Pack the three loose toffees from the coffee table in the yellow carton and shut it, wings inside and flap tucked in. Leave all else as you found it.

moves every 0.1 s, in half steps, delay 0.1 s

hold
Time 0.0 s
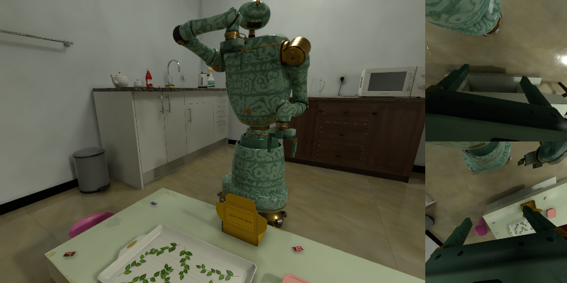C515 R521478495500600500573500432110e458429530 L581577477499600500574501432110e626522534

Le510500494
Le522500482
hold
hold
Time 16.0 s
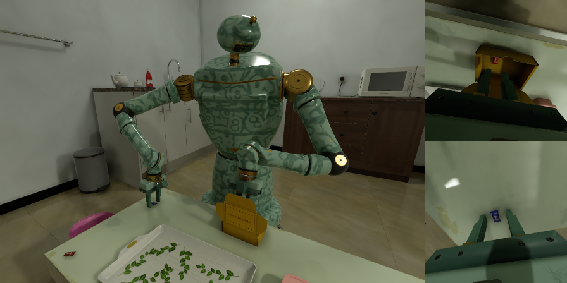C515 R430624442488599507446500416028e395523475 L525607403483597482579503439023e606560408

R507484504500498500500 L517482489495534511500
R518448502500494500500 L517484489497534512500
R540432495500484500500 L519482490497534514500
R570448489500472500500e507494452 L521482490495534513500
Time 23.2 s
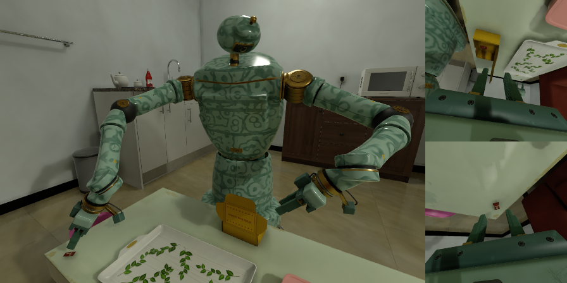C515 R391612374448585492515500401042e415518433 L546582372440571537448500415034e634524396

hold
hold
hold
R502498498
hold
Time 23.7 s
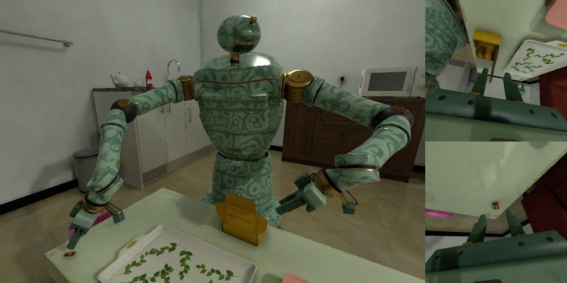C515 R391612374448585492515500401042e415518433 L547582372440571537448501415034e634524396

hold
hold
R486522497500506500500
R473544494500512500500
R474548496500510500500
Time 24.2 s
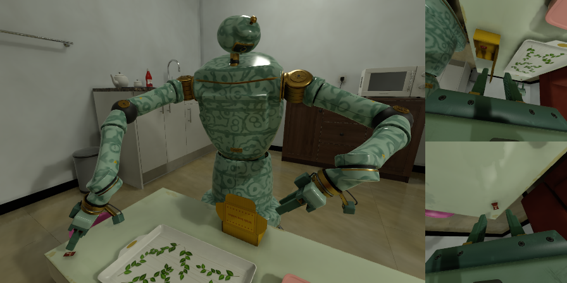C515 R389616373448585494512500401042e419524432 L547582373440571537448500415034e634524396

R478536497
R486522499
R492512500
R496504499
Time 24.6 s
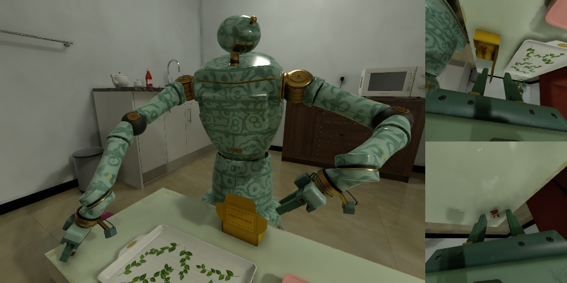C515 R385623373448585496509500400042e425531431 L546582372440571537448500415034e634524396

hold
hold
R500502502500500500460
R500502502500500500460
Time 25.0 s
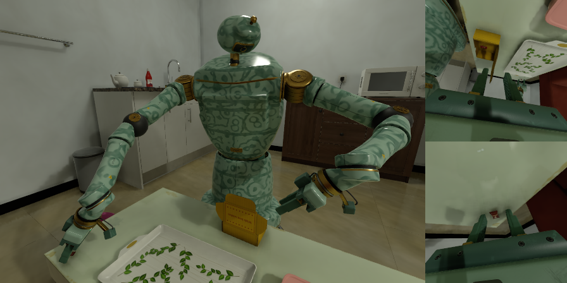C515 R385623373448585496509501400039e425531431 L547582372440571537448500415034e634524396

R500502500498498500475
R500502500
R502496500
R515466505500498500500
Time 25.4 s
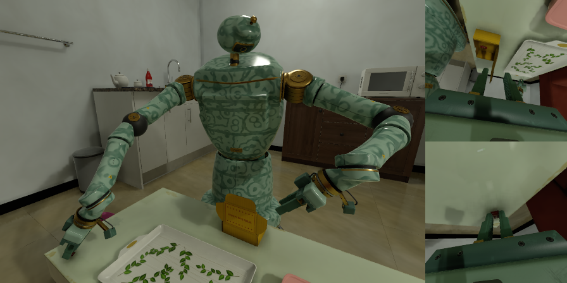C515 R385623373448585495510500400015e424530431 L547582373440571537448500415034e634524396

R532436513500496500500
R560442526502492498500
R582470535503486497500
R594484537503484497500
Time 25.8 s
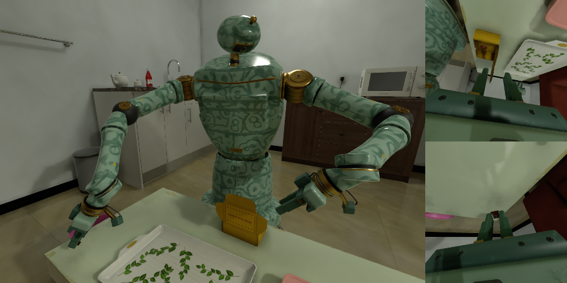C515 R395613376448585492515500401015e414517434 L547582372440570537448500415034e634524396

R596484538503486497500
R597484536503486497500
R597486536503484497500e503488495
R598486536502484498500e508492490
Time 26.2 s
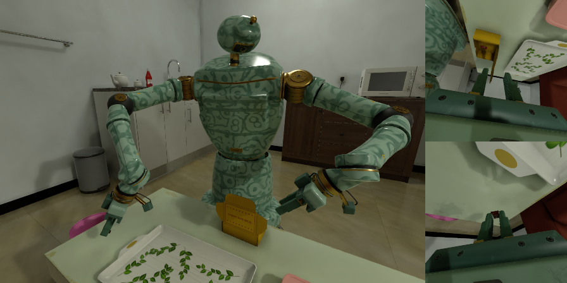C515 R416610383452587487527501404015e412512434 L547582372440570537448501415034e634524396

R598484536502484498500
R597484536503484497500
R595486535503486497500
R595486535502486498500
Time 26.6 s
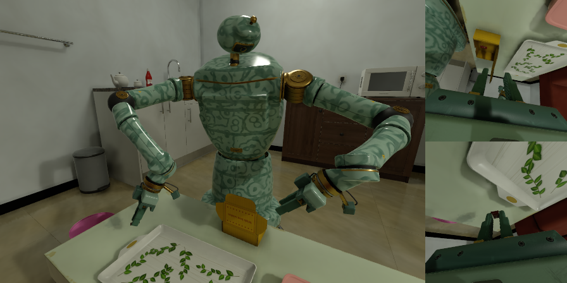C515 R437607391455588482538501408015e417510429 L547582372440571537448501415034e634524396

R597486536502484498500
R597486534503482497500
R597486534501482496500
R597486532501482496500
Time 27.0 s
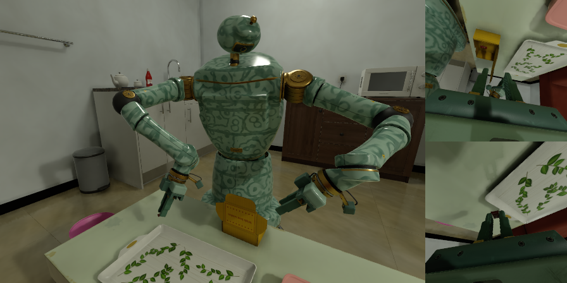C515 R458604398460589478550501413015e426510422 L547582372440571537448501415034e634524396

R598488530503482497500
R598488528503480497500
R601490526503478497500
R602492523501476496500
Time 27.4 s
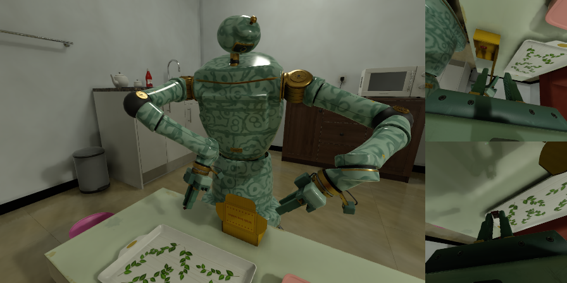C515 R480601404466590474562501422015e441512415 L547582372440571537448501415034e634524396

R602492519501478496500e572514481
R602494510503482497500
R600500500503486497500
R595510478503484497500
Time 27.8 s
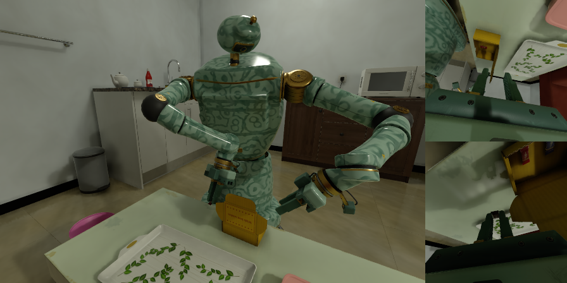C515 R502600407472591471573501432015e458515411 L547582372440571537448501415034e634524396

R586516456503480497500
R574524436503478497500
R560526431501478496500
R535516454501484496500
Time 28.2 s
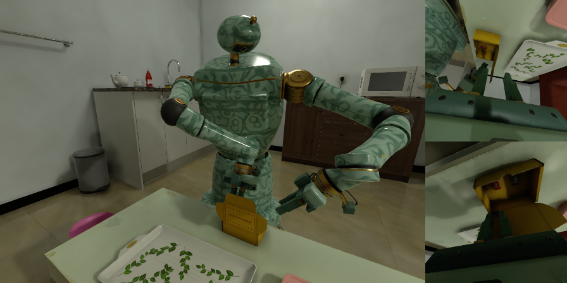C515 R520605396477592469582501443015e471519412 L547582372440571537448501415034e634524396

hold
hold
R498500500
R500504500
